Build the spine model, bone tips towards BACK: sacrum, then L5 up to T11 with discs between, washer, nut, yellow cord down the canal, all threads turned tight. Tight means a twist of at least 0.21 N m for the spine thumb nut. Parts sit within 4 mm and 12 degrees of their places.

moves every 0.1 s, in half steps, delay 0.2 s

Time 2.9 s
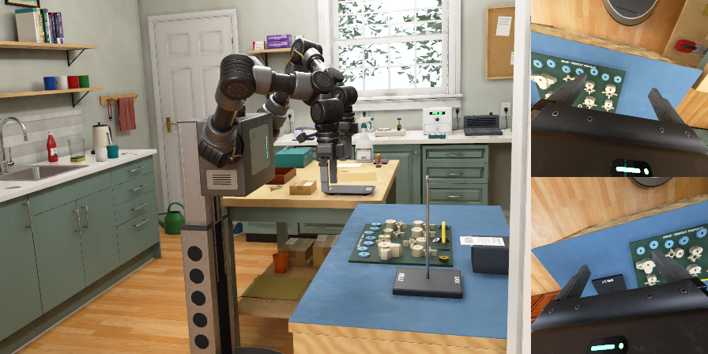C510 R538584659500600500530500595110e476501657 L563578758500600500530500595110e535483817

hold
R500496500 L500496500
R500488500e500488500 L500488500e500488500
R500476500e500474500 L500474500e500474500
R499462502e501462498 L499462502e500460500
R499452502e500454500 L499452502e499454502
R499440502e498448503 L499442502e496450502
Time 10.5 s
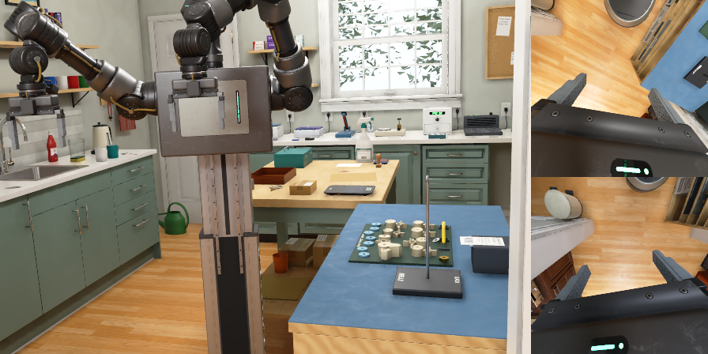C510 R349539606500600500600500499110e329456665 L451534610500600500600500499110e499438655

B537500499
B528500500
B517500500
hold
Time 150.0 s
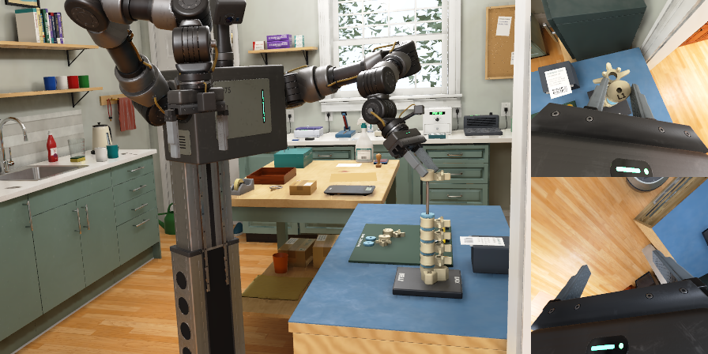C510 R461539544500600500574500567110e406456572 L598568610549571449427500431038e598496690

L500504500
hold
hold
hold
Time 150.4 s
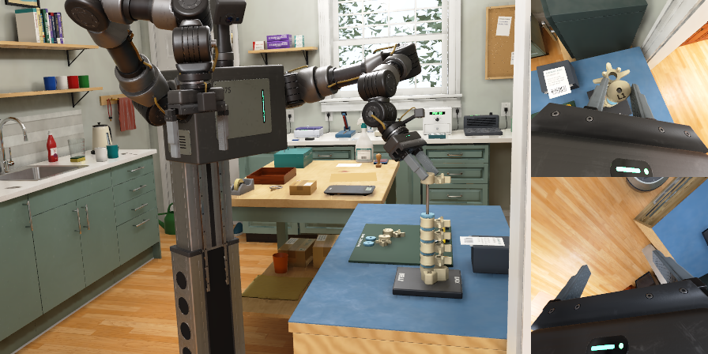C510 R461539544500600500574500567110e406456572 L598570610549571449427500431038e598497690

L499514502
L500534500
L500560500
L500576500
L500576500
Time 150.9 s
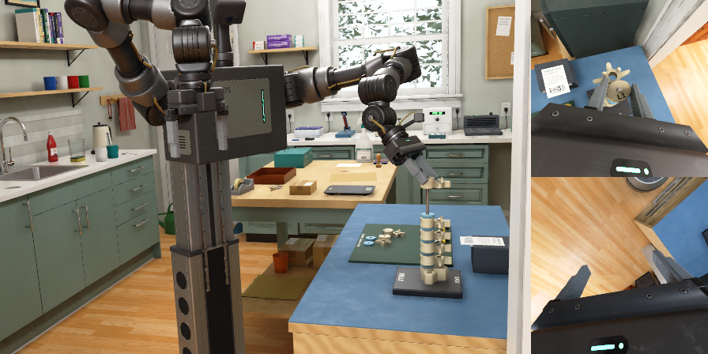C510 R460539544500600500574500567110e406456572 L598574610549571449427500431038e598499690

L500566500e501544494
L500544500e500524493
L500528500500500500515e499516497
L500512500
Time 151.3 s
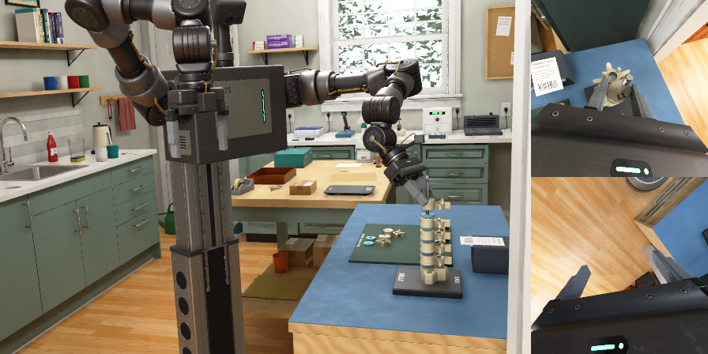C510 R461539544500600500574500567110e406457572 L598589610549571449427500431038e599510688

hold
hold
L499500502
hold
hold
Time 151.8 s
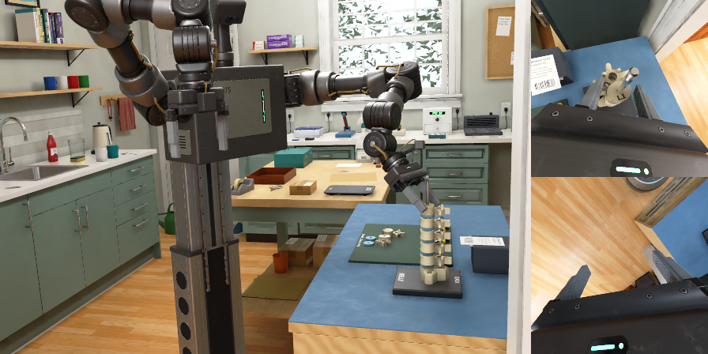C510 R461539544500600500574500567110e406456572 L598590610549571449427500431053e599511688

hold
L485494517
L469488535
L460492565500504500500
L466506589500510500500
L489536609500518500500
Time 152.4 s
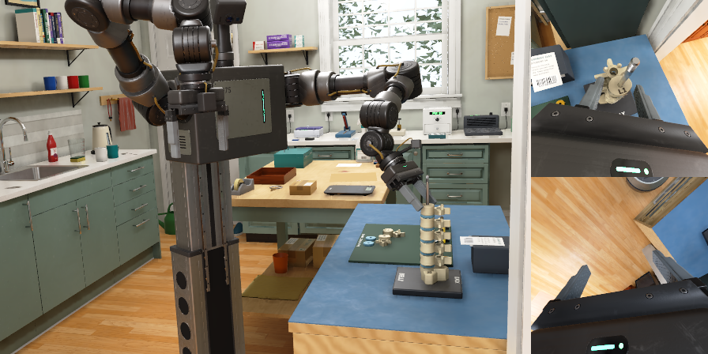C510 R461539544500600500574500567110e406456572 L594589614548571449427500431053e600510689

L513562616499524502500e557564674
L527574620499528502500e549580721
L526570622500528500491
L513564623498526499500
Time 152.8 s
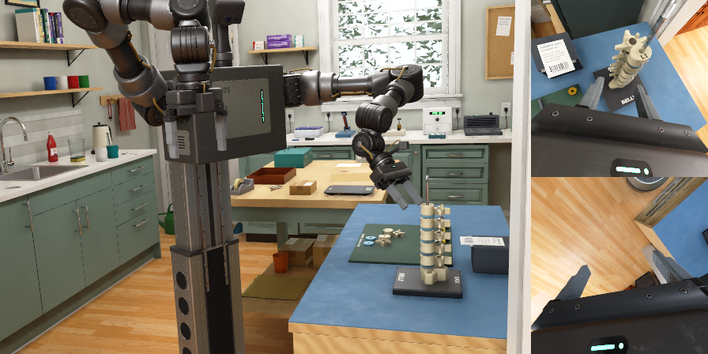C510 R460539544500600500574500567110e405457572 L592597634541571443419500441053e609520718

L496558627498524499500
L481552629498522499500
L469546629498520499500
L462544629498518499500
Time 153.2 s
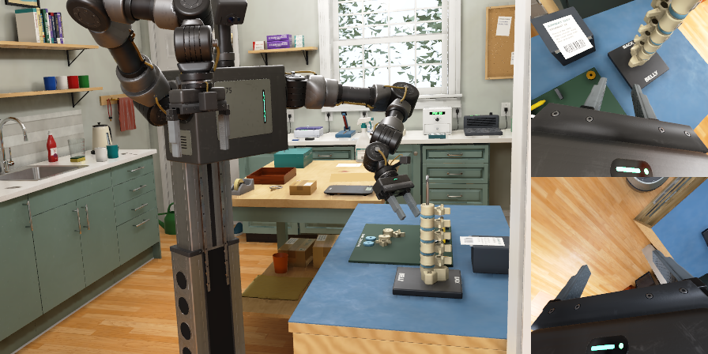C510 R461538544500600500574500567110e406456572 L594609658531571437411500455044e606532756

L458544629498516499500
L456542628498516499500
L454542627498516499500
L453542624500516500500
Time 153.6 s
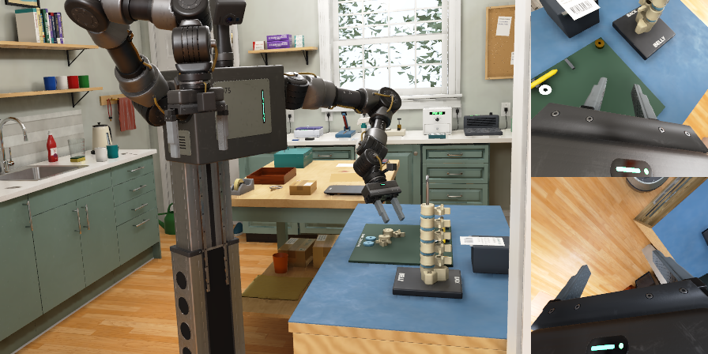C510 R461539544500600500574500567110e406456572 L587618683524571434406500466044e597533779

L455540618500516500500
L464530595500512500500
L476522570500508500500
L487514536500504500500
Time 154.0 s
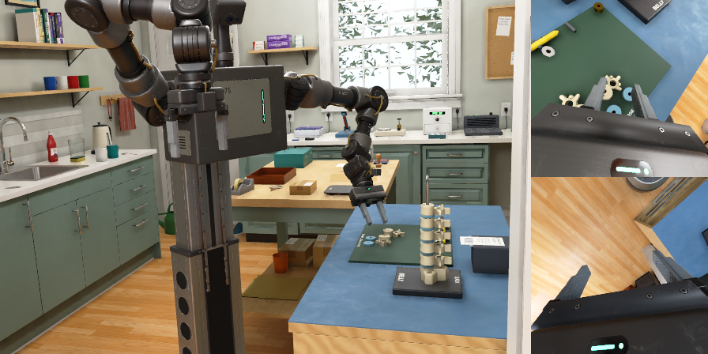C510 R460539544500600500574500567110e406456572 L578626707517571432403500476044e590530791

L494506513
hold
hold
hold
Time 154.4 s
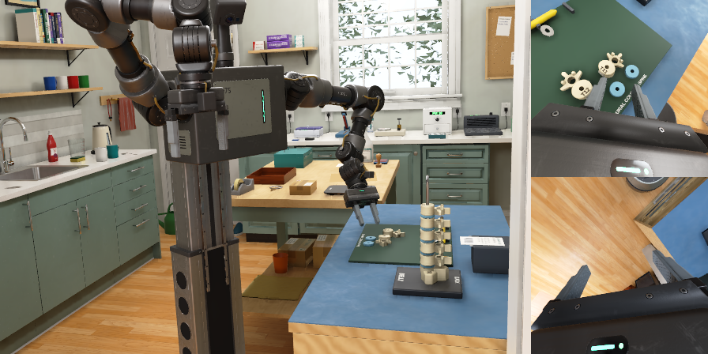C510 R461539544500600500574500567110e406456572 L576628714515571431402500478044e589529792

L500500500
hold
L500502500
hold
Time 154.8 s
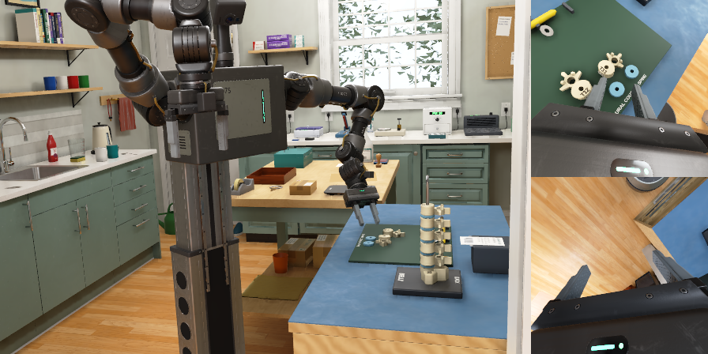C510 R461539544500600500574500567110e406456572 L576628714515571431402500478044e589529792

L500502500
hold
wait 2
L501516494
L501532487
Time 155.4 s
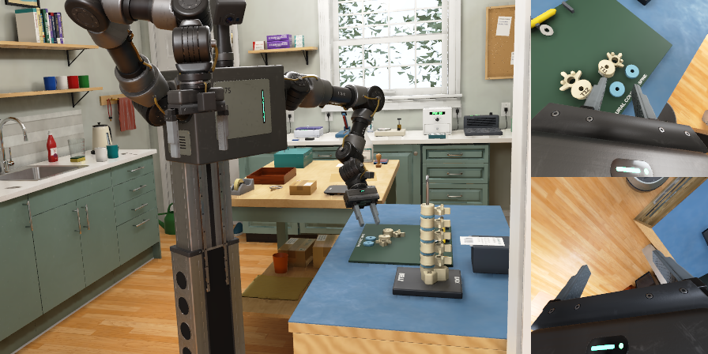C510 R461539544500600500574500567110e406456572 L576628714515571431402500478044e589529792

L503544483
L505544484
L504538490
L500528496
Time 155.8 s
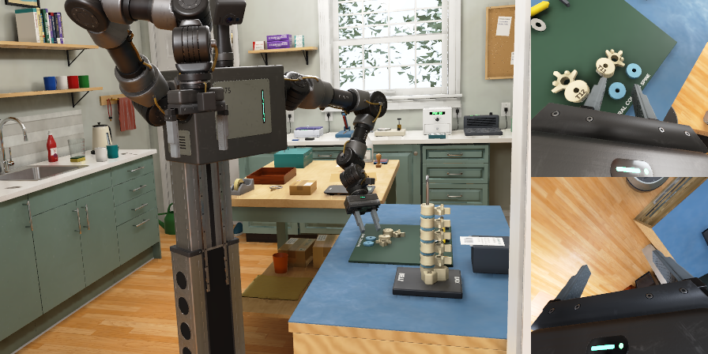C510 R461539544500600500574500567110e406456572 L576634711515571431402500478044e591534788

L498514499
hold
hold
hold
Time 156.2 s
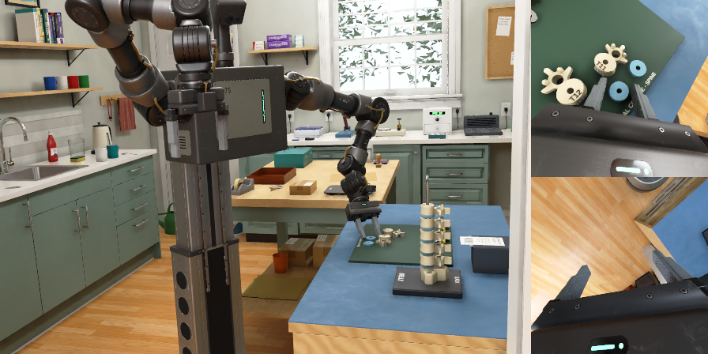C510 R461539544500600500574500567110e406456572 L577639710515571431402500478044e592540785

L500500500500500500460
L500500500500500500460
L500500500500500500460
L499500502500500500462
hold
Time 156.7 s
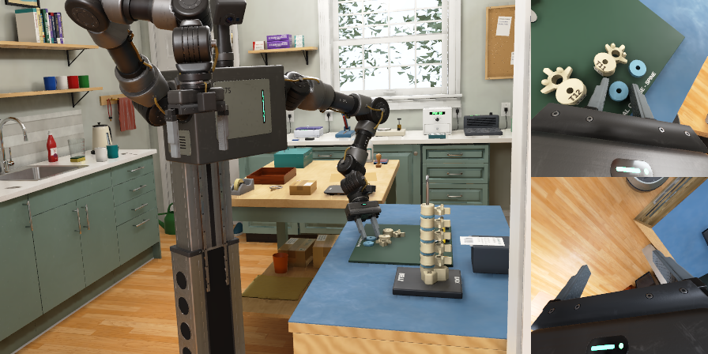C510 R461539544500600500574500567110e406456572 L576639710515571431402500478034e592540785

hold
L500496500
L501476498
L504452490500502500500
L508426465500506500500
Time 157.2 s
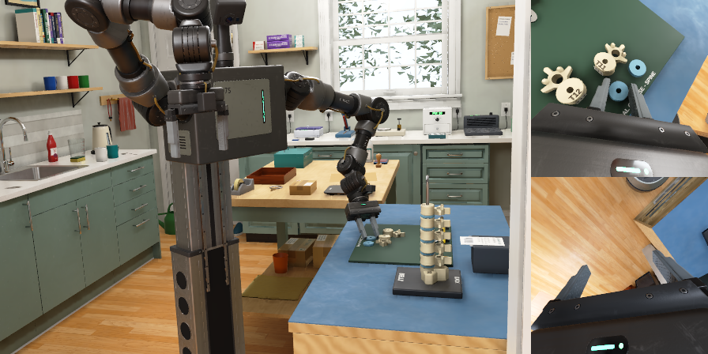C510 R461539544500600500574500567110e406456572 L576638710515571431402500478033e591538785

L512410432500510500500
L517406405500514500500
L520410392500516500500
L525414388500516500500
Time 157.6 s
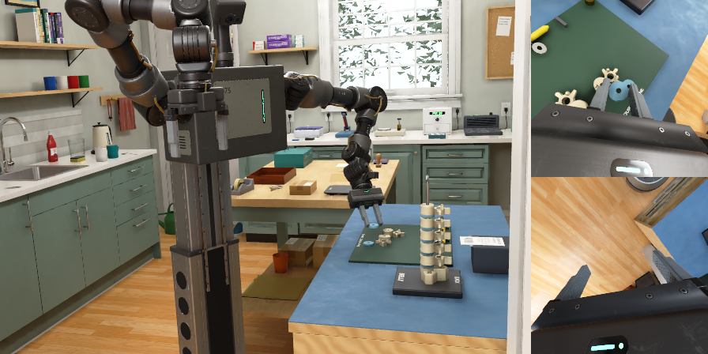C510 R460538544500600500574500567110e406456572 L578622699512571430401500484033e591529789

L524414385500516500500
L523414387500518500500
L522416389500518500500
L522416384502518501500
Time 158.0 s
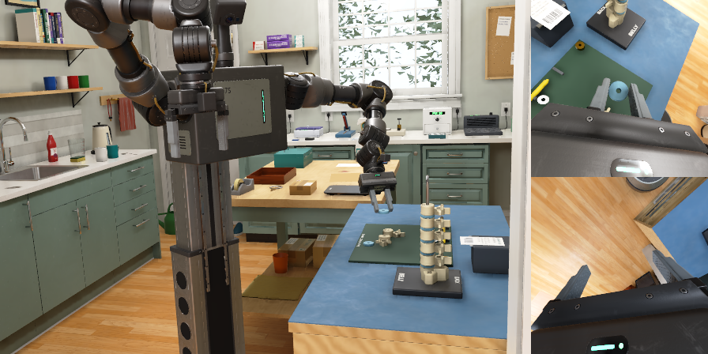C510 R461539544500600500574500567110e406456572 L582607680505570429400500493033e595527784

L522418384502516501500
L522418384500518500500e542472394
L522418384500518500500e537464391
L522418384501520498500e532456388
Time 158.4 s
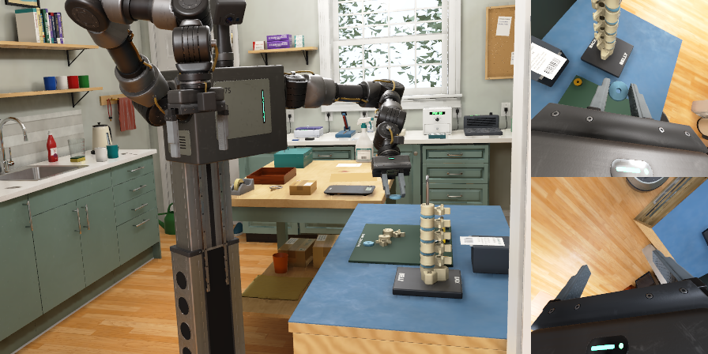C510 R461539544500600500574500567110e406456572 L587589654495570429400500506033e605524763

L522418384501520498500
L522418382500520500500
L522422384500518500500
L522434389500516500500
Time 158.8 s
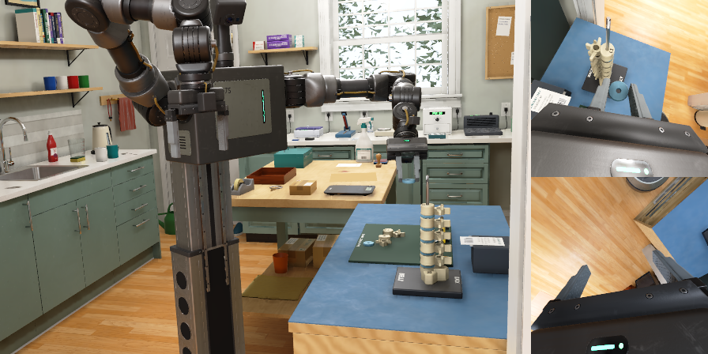C510 R461539544500600500574500567110e406457572 L591573632486571431402500520033e610516741

L520452399498512499500
L514482424
L509506451
L507512478
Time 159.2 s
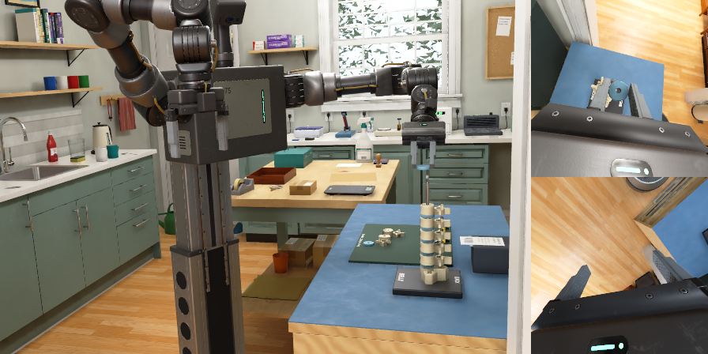C510 R461539544500600500574500567110e406456573 L595564612480571432404500528033e610511722

L503506495500500500500
hold
hold
hold
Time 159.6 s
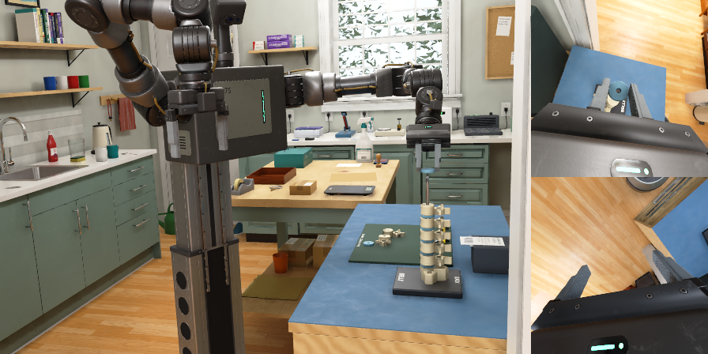C510 R461539544500600500574500567110e406456572 L595565609480571432404500528033e609511719

L500504500
L500508500
L499512502
L499510502
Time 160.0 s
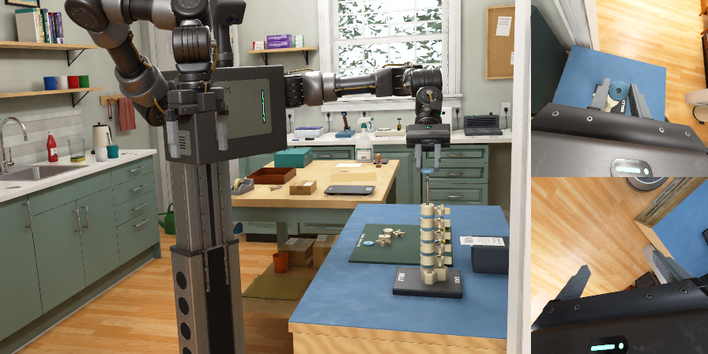C510 R461539544500600500574500567110e406457572 L595566609480571432404500528033e609512719

L499510502
L500512500
L500514500
L500512500
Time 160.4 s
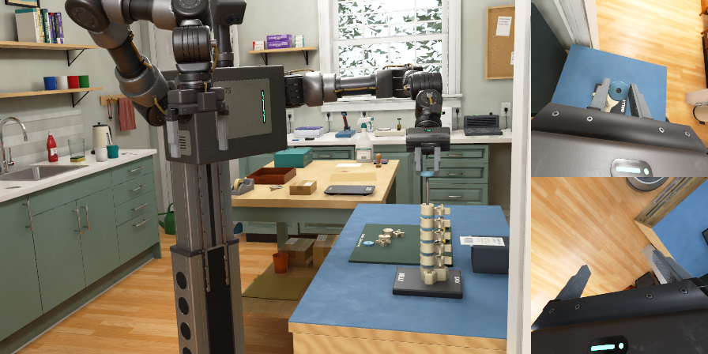C510 R461539544500600500574500567110e406457572 L595568609480571432404500528033e609513719

L500512500
L502512501
L500512500
L500510500
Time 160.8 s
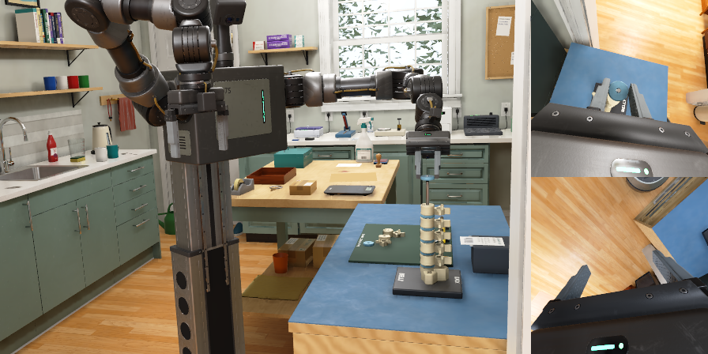C510 R461539544500600500574500567110e406457572 L595570609480571432404500528033e609514719

L499508502
L499506502
hold
hold
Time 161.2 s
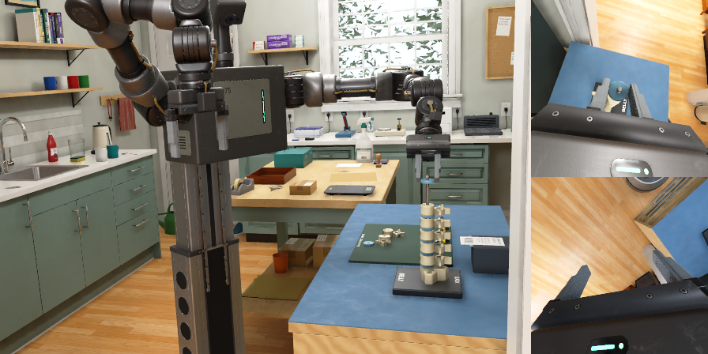C510 R461539544500600500574500567110e406456572 L595572610480571432404500528033e609516719

hold
L500518500
L500538500
L498560499
L500566500e498530496
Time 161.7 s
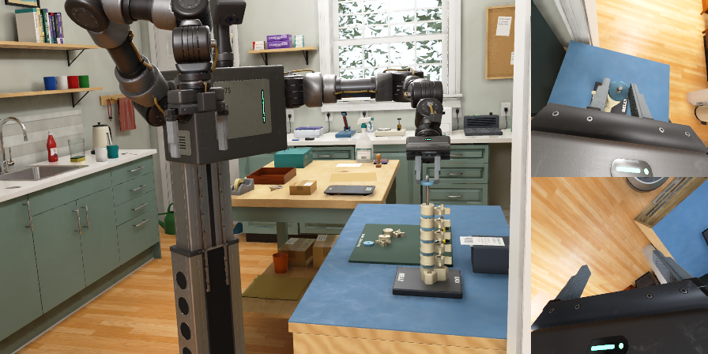C510 R460539544500600500574500567110e406457572 L595576610480571432404500528033e609518719

L500556500
L500536500500500500511
hold
L499506502
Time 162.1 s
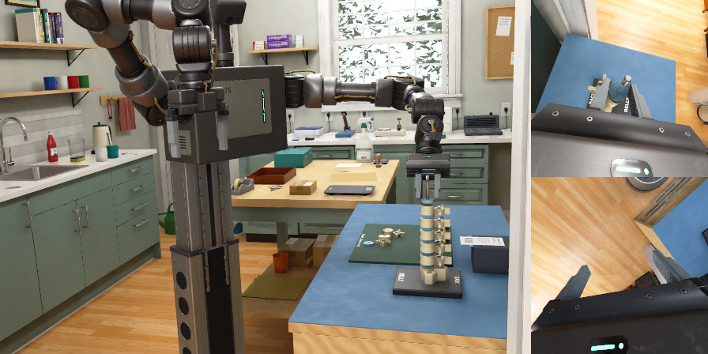C510 R461539544500600500574500567110e406456572 L595586609480571432404500528033e609522718

hold
hold
hold
L505484515
L509470531
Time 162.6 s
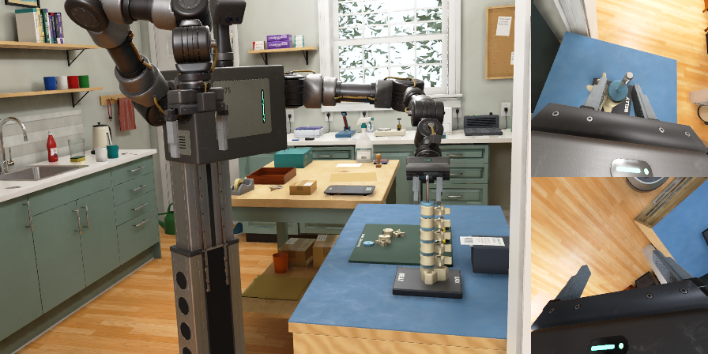C510 R461539544500600500574500567110e406456572 L595587609480571432404500528044e609523718

L511460561
L512468587
L510498610
L504530618
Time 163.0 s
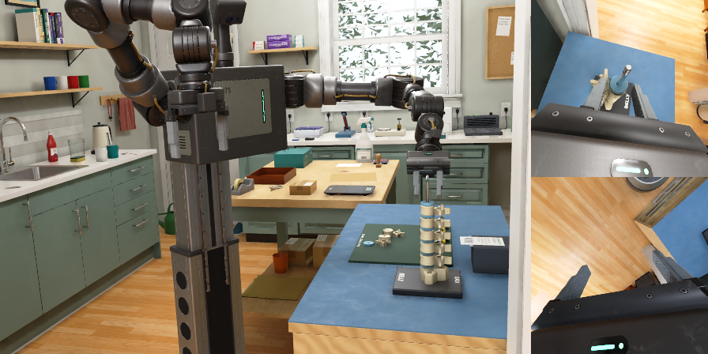C510 R461539544500600500574500567110e406456572 L597583615480571432404500528044e610521723

L499554619
L497558618500500500538
L496560620
L497560623
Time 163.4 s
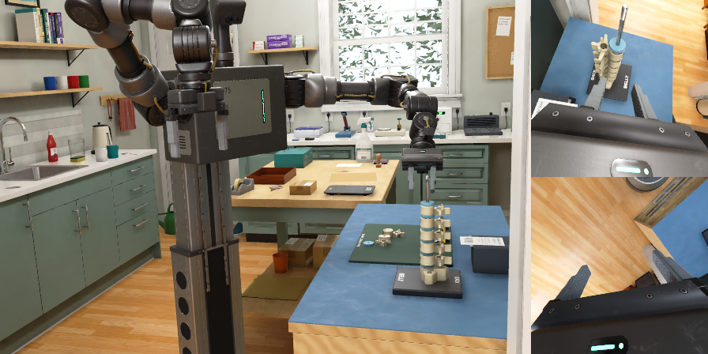C510 R461538544500600500574500567110e406456572 L598588640480571432404500528044e609523750

L495560622
L498560621
L498560621
L499560619
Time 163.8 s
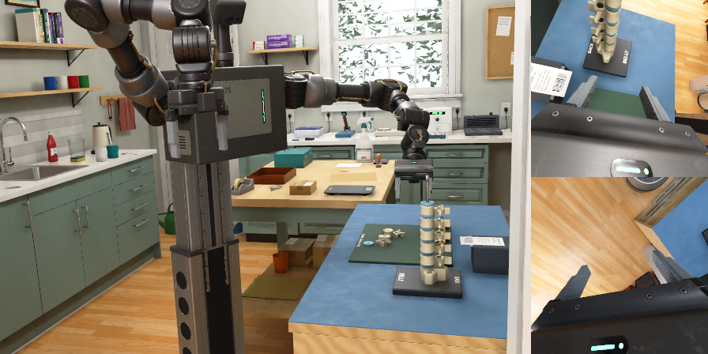C510 R461539544500600500574500567110e406456572 L598599663480571432404500528082e602525770

L498560621
L498560621
L498560621
L497558618
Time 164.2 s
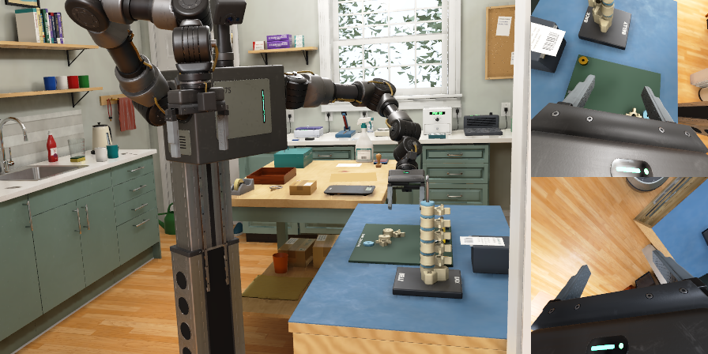C510 R461539544500600500574500567110e406456572 L598611687480571432404500528082e595524785

L498558617
L498554609
L497542585
L497528557
